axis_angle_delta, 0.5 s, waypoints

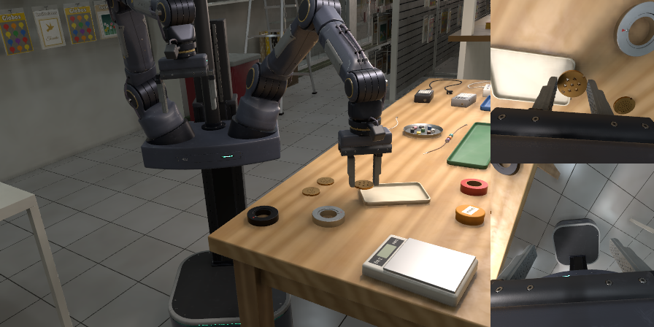R 445 9 236, 0 0 -100, 0 -100 0, 110. L 552 414 54, 0 0 -100, 0 -100 0, 44. Camera 1509 205 495, -93 -6 -37, -3 100 -9

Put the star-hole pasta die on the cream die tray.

right position: 0.0 0.0 0.0; rotation: 0.49 -0.87 -0.04 0.1
left position: -1.7 7.1 -2.4; rotation: -0.59 -0.79 -0.15 0.1; gripper: 3.9
